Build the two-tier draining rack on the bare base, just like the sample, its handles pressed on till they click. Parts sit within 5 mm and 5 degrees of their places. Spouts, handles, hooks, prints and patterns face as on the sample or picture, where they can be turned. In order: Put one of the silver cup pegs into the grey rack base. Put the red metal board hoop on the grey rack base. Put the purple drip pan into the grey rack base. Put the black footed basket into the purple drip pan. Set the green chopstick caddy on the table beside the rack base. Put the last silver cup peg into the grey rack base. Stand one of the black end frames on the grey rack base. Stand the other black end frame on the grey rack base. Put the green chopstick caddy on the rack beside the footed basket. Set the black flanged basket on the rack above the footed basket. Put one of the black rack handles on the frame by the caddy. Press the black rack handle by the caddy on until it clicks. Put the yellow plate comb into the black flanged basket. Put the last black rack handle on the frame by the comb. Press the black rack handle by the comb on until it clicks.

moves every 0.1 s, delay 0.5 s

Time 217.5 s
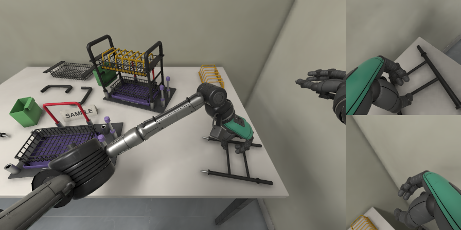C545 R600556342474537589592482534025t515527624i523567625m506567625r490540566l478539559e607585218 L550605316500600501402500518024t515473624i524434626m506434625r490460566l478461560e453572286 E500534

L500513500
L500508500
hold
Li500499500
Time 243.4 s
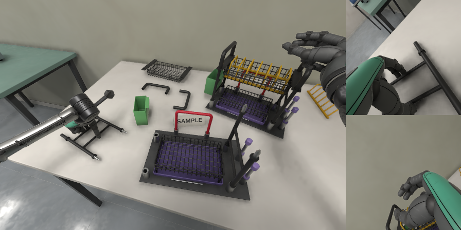C545 R576531342454506589587484546025t515527624i523567625m506567625r490540566l478539559e603588230 L417617345500600501587500451063t515493624i523415626m506414625r490460560l479460554e390566262 E500534

L500478500
L501482500i500508499r499498499
L500488500
hold
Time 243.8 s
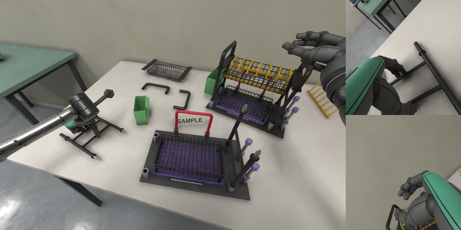C545 R576531342454506589587484546025t515527624i523567625m506567625r490540566l478539559e603588230 L417615345500600501587500451063t515493624i523415626m506414625r490459558l478459553e390565261 E500534

hold
hold
L505496498499500497500
L510492496498499493500
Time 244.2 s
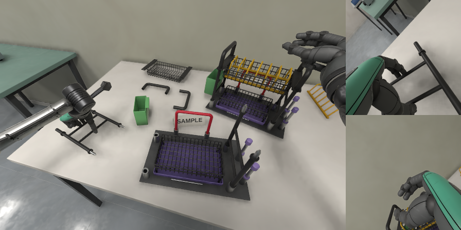C545 R576531342454506589587484546025t515527624i523567625m506567625r490540566l478539559e603588230 L417607345500600501587500451063t515493624i524415625m506414625r490457556l478458551e389563262 E500534

L516487493498499488500
L521484491497498484500
L524482489496497481500e497496498
L526481489496497480500
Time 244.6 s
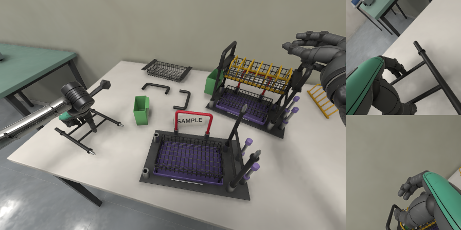C545 R576531342454506589587484546025t515527624i523567625m506567625r490540566l478539559e603588230 L417607345500600501587500451063t515493624i524415625m506414625r489457556l478458551e389563262 E500534

L526482489496497480500
L526484488495498480500
L526484488494498480500
L526484488494497481500
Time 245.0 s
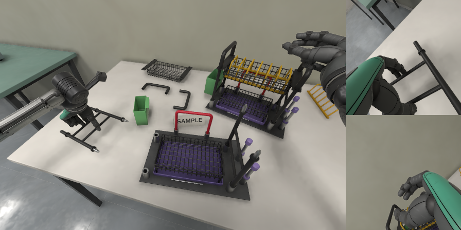C545 R576531342454506589587484546025t515527624i523567625m506567625r490540566l478539559e603588230 L425602342518598498587483453063t515493624i524415625m506414625r489457556l478458551e388563262 E500534

L526485489494497481500
L526486488494497481500
L526486488493497481500
L527486488493498481500
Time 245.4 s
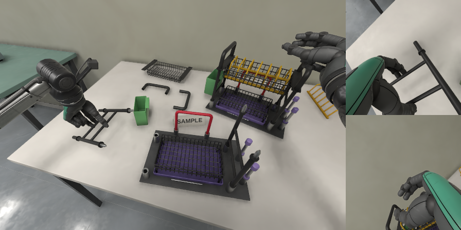C545 R576532342454506589587484546025t515527624i523567625m506567625r490540566l478539559e603588230 L438594336548587492578453459063t515493624i524415625m506414625r489457556l478458551e388563261 E500534

L527487488493498481500
L526488488493498481500
L526489488492497481500
L527490488492498481500
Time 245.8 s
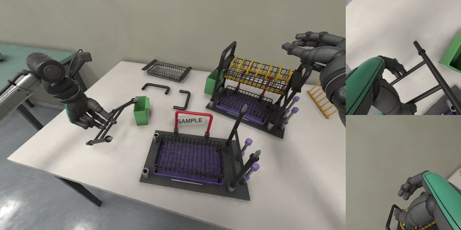C545 R576532342454506589587484546025t515527624i523567625m506567625r490540566l478539559e603588230 L449587331570571488564431467063t515493624i524415625m506414625r489457556l478458551e389566261 E500534

L527490488492498481500
L527490488491498481500
L526491488491498482500e506512494
L526493488491499482500
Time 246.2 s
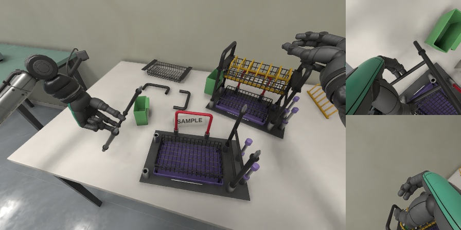C545 R576532342454506589587484546025t515527624i523567625m506567625r490540566l478539559e603588230 L461582326586549484545413477063t515493624i524415625m506414625r489457556l478458551e391570260 E500534

L524497488491499483500
L522502489492499485500
L514510493495499490500
L506516497
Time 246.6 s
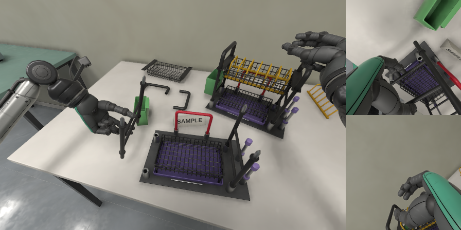C545 R576532342454506589587484546025t515527624i523567625m506567625r490540566l478539559e603588230 L472577321596522482521403490063t515493624i524415625m506414625r489457556l478458551e394575258 E500534

L501513499
hold
hold
hold
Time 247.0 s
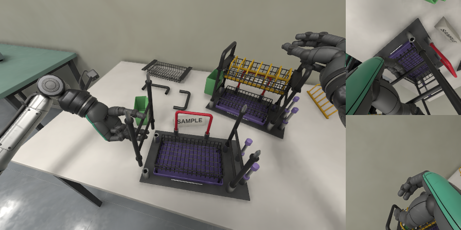C545 R576532342454506589587484546025t515527624i523567625m506567625r490540566l478539559e603588230 L481577317598501482501400500063t515493624i524415625m506414625r489457556l478458551e397581254 E500534

L499502500
L499505500
L499507500
L500507499
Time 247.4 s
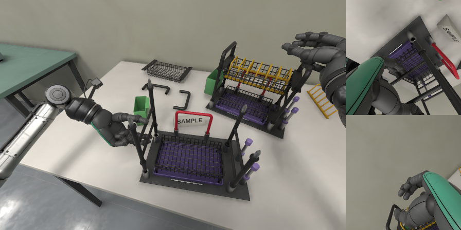C545 R576532342454506589587484546025t515527624i523567625m506567625r490540566l478539559e603588230 L481580317598500483500400501063t515493624i524415625m506414625r489457556l478458551e398582253 E500534

L500507499
L500507500
L500509500
L500512500
L500514500
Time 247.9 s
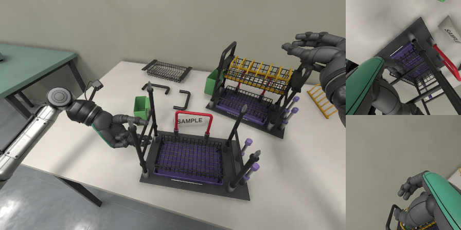C545 R576532342454506589587484546025t515527624i523567625m506567625r490540566l478539559e603588230 L481583317598500482500400501063t515493624i524415625m506414625r489457556l478458551e398583252 E500534

L500515500
L500515499
L500514499
L500508500
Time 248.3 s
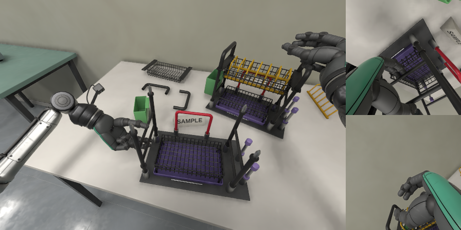C545 R576532342454506589587484546025t515527624i523567625m506567625r490540566l478539559e603588230 L481587317598500483500400501063t515493624i524415625m506414625r489457556l478458551e398584251 E500534

hold
hold
Lt500488499i500506500m500505499
Lt500496500i500502500m500502500
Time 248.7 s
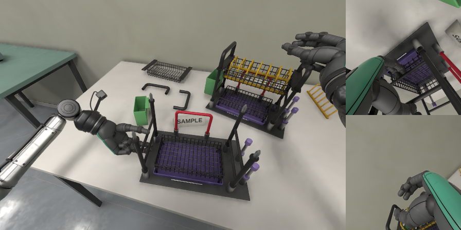C545 R576532342454506589587484546025t515527624i523567625m506567625r490540566l478539559e603588230 L481592317598500482500400501063t515493624i524415625m506414625r489457556l478458551e398585249 E500534

Lt500501500i500499500m500499500
Lt500501500
Lt500502500i500498500m500498500
Lt500502500i500497500m500497500
Lt500505500i500494500m500494500r500501501l500501501
Lt500508500i500491500m500492500r500501502
Lt500506500r500502506l501502505
Lm500496500r500501504l501501503
Lr500502507l501501503
Lr500501505l501501504
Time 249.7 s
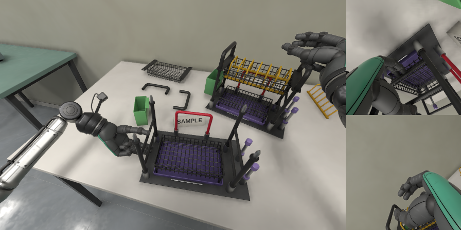C545 R576532342454506589587484546025t515527624i523567625m506567625r490540566l478539559e603588230 L481594317598500483501400501069t515496624i524412625m507411625r489457556l478458551e398585249 E500534

hold
Lr500500502l500500503
hold
hold
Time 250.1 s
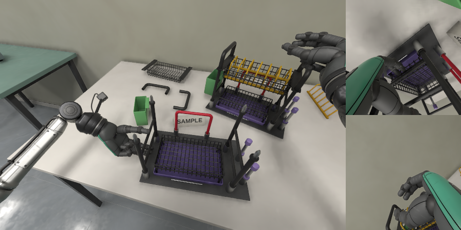C545 R576532342454506589587484546025t515527624i523567625m506567625r490540566l478539559e603588230 L481594317598500483501400501084t515503624i524404625m507404625r490459561l478460555e398585249 E500534

L495500500
L489500501
L482500503
L479500503
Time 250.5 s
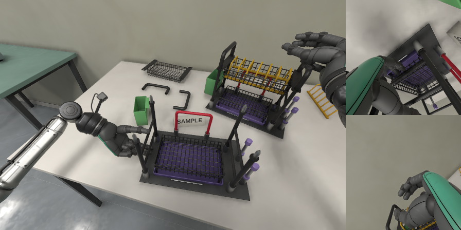C545 R576532342454506589587484546025t515527624i523567625m506567625r490540566l478539559e603588230 L481594317598500483501400501084t515503624i524404625m507404625r490460566l478461559e398585249 E500534

L481499503
L486499502
L493500501
hold
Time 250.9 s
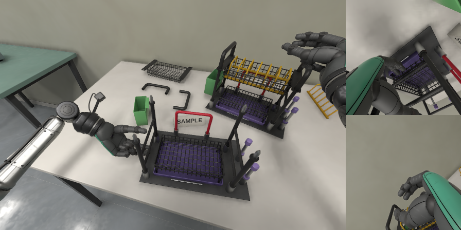C545 R576532342454506589587484546025t515527624i523567625m506567625r490540566l478539559e603588230 L477594317598500483500400501084t515503624i524404625m507404625r490460566l478461559e397584248 E500534

hold
L500499500
hold
hold
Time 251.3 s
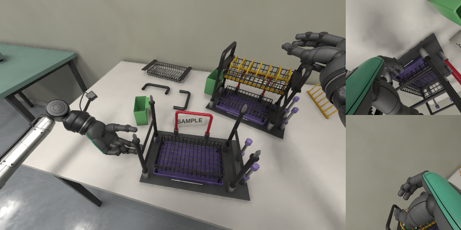C545 R576532342454506589587484546025t515527624i523567625m506567625r490540566l478539559e603588230 L471594318598500483501400501084t515503624i524404625m507404625r490460566l478461559e395583247 E500534

hold
Lt500501500i499499500r500500501
Lt500504500i498495500m499497500r500502512l501502506
Lt500507499i497494500m498493500r498487541l501499526
Lt500508499i498495500m498491500r496456554l497476546
Li499496499r497433540l492440538
Lm499496500r500450516l492438516
Lr501473500l496462499
Lr501490498l500487495
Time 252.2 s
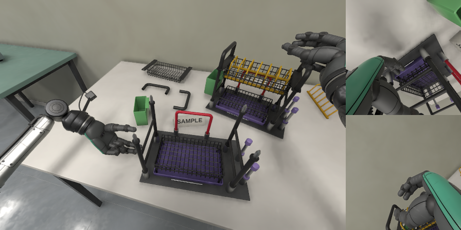C545 R576532342454506589587484546025t515527624i523567625m506567625r490540566l478539559e603588230 L471593318598500483501400501087t515504624i523402625m506403625r490461569l479462560e395583247 E500534

L500499500500501499500t500497501i499500500m500503500r500499499l501501501
L500498502502502499500t500495501i500502500m500505500r500503499l501499500
L500495504506503499500t500496501m500505500l500499500
L499492507510506499500t500495501i500500499m500505500r500504500l500502501
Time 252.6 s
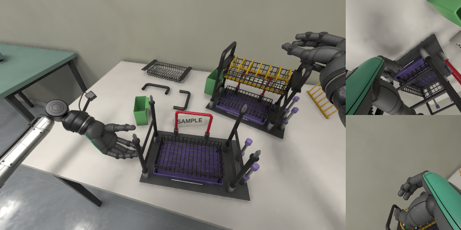C545 R576532342454506589587484546025t515527624i523567625m506567625r490540566l478539559e603588230 L471593318598500483501400501096t515512623i521398625m504394625r487400623l472405606e395583247 E500534

L499488510514508498500t500495500m500505500r500504500
L499487511516509497500i500496498
L499487512517509497500t500498500i500493498m500501500
L498487512517509498500t500494501i500497499m500502500
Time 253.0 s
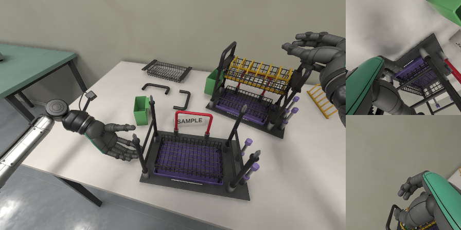C545 R576532342454506589587484546025t515527624i523567625m506567625r490540566l478539559e603588230 L471593319598500481500400500096t515510624i521401626m504396625r488397622l472400605e395583248 E500534

L499487511517509498500t500501500i500497498m500501500
L499489510517510498500t500501500
L499490511517510498500i501496498
L499491511517510498500
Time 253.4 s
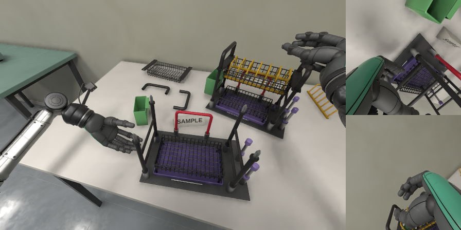C545 R576532342454506589587484546025t515527624i523567625m506567625r490540566l478539559e603588230 L470589322595501470495402480084t515503624i521405627m504402625r488402622l472402606e397582252 E500534

L499491511517510498500
L499492510517510498500
L499493510517509499500t500496500i500493498m500501500
L499494510516509499500t500490501i500496499m500503500
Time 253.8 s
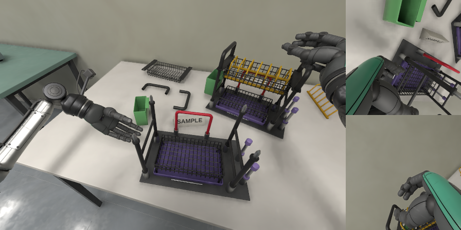C545 R576532342454506589587484546025t515527624i523567625m506567625r490540566l478539559e603588230 L469584326591507458488410458083t515503625i520405627m504403625r488402622l472402606e399581257 E500534

L499494510516510499500t501485501i499500500m500504500
L499494510517510499500t500504499i500499498m500499500
L500495510517510499500t500509499i500498498
L499495510517510500500i501496498
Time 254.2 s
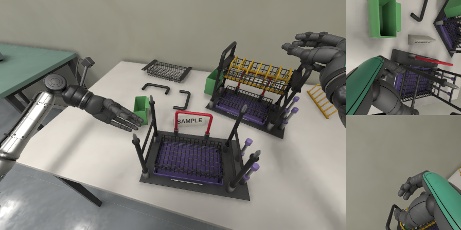C545 R576532342454506589587484546025t515527624i523567625m506567625r490540566l478539559e603588230 L469581330584516448478423440084t515503625i521405627m504403625r488402622l472402606e402580262 E500534

L499496510517510500500i500499499
L499497510517510500500i500501500
L500498510516510500500
L500498510516511500500
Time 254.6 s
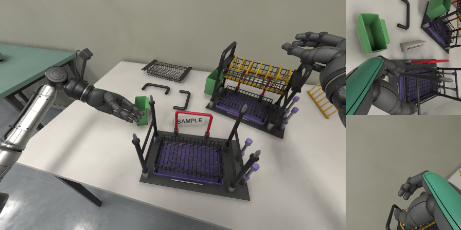C545 R576532342454506589587484546025t515527624i523567625m506567625r490540566l478539559e603588230 L468579334578526443469437429072t515493625i520405627m504406625r488402622l472402606e404579265 E500534

L499498510517511500500
L499499510517510500500
L499500511517510500500
L500500511516510501500
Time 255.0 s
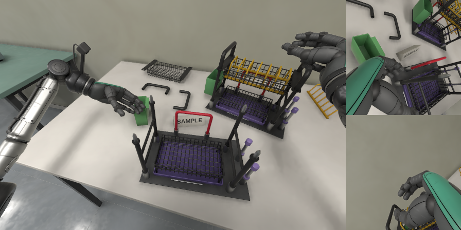C545 R576532342454506589587484546025t515527624i523567625m506567625r490540566l478539559e603588230 L468578338568542440457457421085t515503624i521403625m504404625r488402622l472402606e407577270 E500534

L500500511516511501500
L500501510517511501500
L500502510517511501500
L500502511517510501500
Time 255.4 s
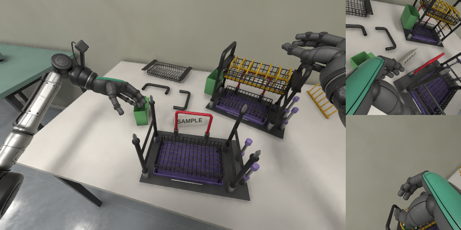C545 R576532342454506589587484546025t515527624i523567625m506567625r490540566l478539559e603588230 L467579343560555442445476420085t515503624i521403625m504404625r488402622l472402606e409574274 E500534

L500502511516510501500
L500502511516511501500
L500502511516511501500
L500503511517511501500
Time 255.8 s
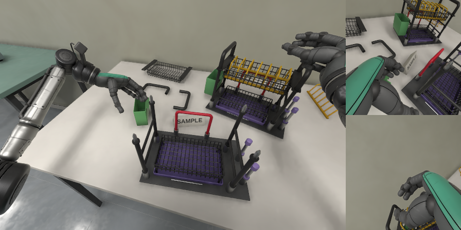C545 R576532342454506589587484546025t515527624i523567625m506567625r490540566l478539559e603588230 L467580347550569448433494426085t515503624i521403625m504404625r488402622l472402606e412572278 E500534

L500503512517511502500
L500504512516511502500
L501504512516511502500
L501505511516511502500
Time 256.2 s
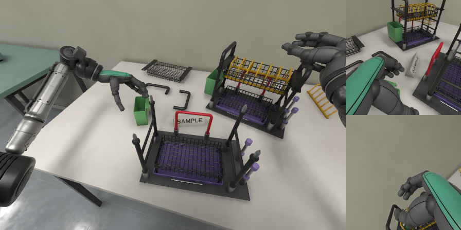C545 R576532342454506589587484546025t515527624i523567625m506567625r490540566l478539559e603588230 L466581352543579457424507436085t515503624i521403625m504404625r488402622l472402606e414570280 E500534

L501504512517511502500
L501504512516511502500
L501505511516511502500
L500505511515511502500
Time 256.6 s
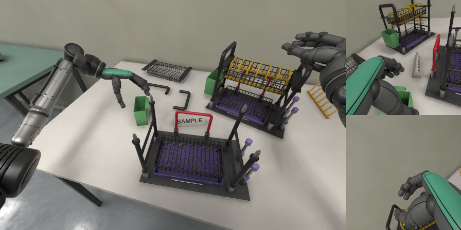C545 R576532342454506589587484546025t515527624i523567625m506567625r490540566l478539559e603588230 L466583358535589472414519453085t515503624i521403625m504404625r488402622l472402606e417567284 E500534

L500506510514510502500
L501503508511507501500
L501502505507505501500
L500501502
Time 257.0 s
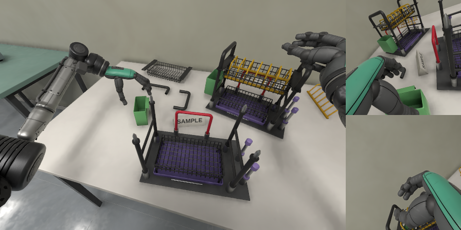C545 R576532342454506589587484546025t515527624i523567625m506567625r490540566l478539559e603588230 L467585363530595488407526473085t515503624i521403625m504404625r488402622l472402606e420565286 E500534

L500500500501501500500
L500500500
hold
hold
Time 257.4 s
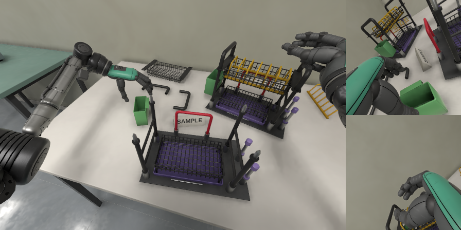C545 R576532342454506589587484546025t515527624i523567625m506567625r490540566l478539559e603588230 L467587367527596500404527488085t515503624i521403625m504404625r488402622l472402606e421564287 E500534

L500508499
L501516499
L502522499
L502521499
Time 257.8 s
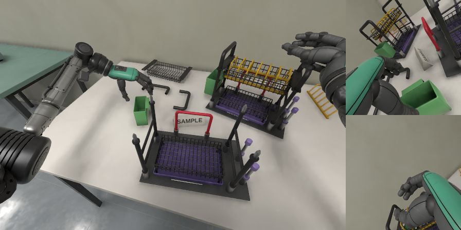C545 R576532342454506589587484546025t515527624i523567625m506567625r490540566l478539559e603588230 L467587368527596503404527491085t515503624i521403625m504404625r488402622l472402606e422563287 E500534

L501520499
L501517500
L501515500
L501513500
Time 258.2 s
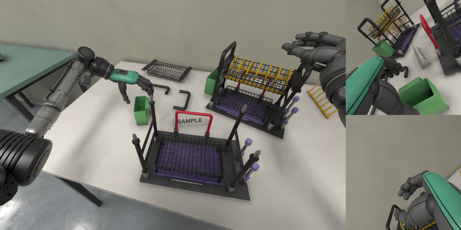C545 R576532342454506589587484546025t515527624i523567625m506567625r490540566l478539559e603588230 L467593368527596502404527491085t515503624i521403625m504404625r488402622l472402606e422565287 E500534

L500508500
hold
hold
hold
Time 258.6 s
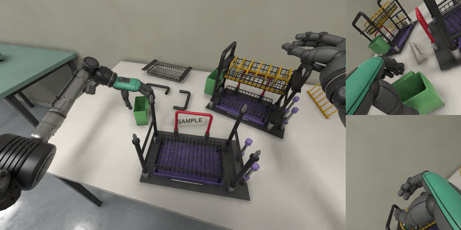C545 R576532342454506589587484546025t515527624i523567625m506567625r490540566l478539559e603588230 L468600368527596502404527491085t515503624i521403625m504404625r488402622l472402606e424567286 E500534

hold
Lt500497500i500503500m500503500r500503500l500502501
Lt500495500i500505500m500505500r500505500l500503501
Li500505500m500505500r500505500l500503502
Lt500495500i500505500m500505500r500505500l500503501
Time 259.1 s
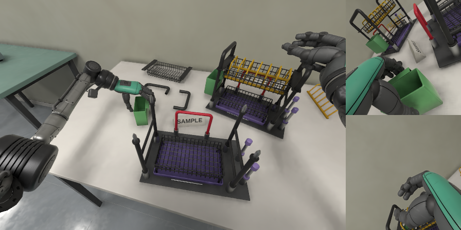C545 R576532342454506589587484546025t515527624i523567625m506567625r490540566l478539559e603588230 L468602368527596503404527491085t515503624i521403625m504404625r488402622l472402606e424568286 E500534

Lt500495500i500505500m500505500r500505500l500504502
Li500505500m500505500r500505500l500505502
Lt500496500i500505500m500505500r500505500l500505501
Lt500496500i500505500m500505500r500505500
Lt500496500i500505500m500505500r500505500l500503500
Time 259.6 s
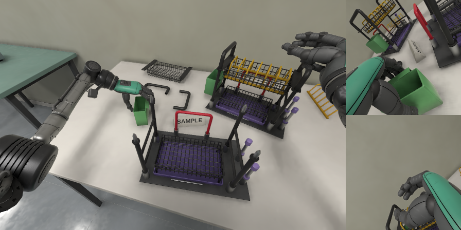C545 R576532342454506589587484546025t515527624i523567625m506567625r490540566l478539559e603588230 L468602368527596503404527491074t515498624i521409625m504409625r488408622l472406608e424568286 E500534

Lt500501500i500501500m500501500r500505500l500503499
Lt500494500i500502500r500501500l500504500
Lt500488500i500504500m500501500
Lt500483500i500507500m500503500r500502500l500501500
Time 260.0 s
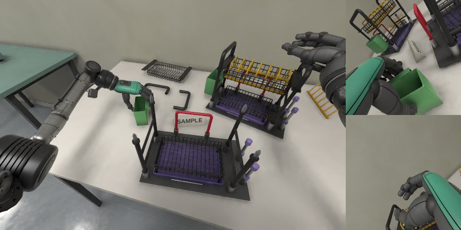C545 R576532342454506589587484546025t515527624i523567625m506567625r490540566l478539559e603588230 L468602368527596503404527491064t515493624i521415625m504415625r488414622l472414610e424568286 E500534

hold
Lt500485499i500509499m500505499
Lr500503500l501502500
hold
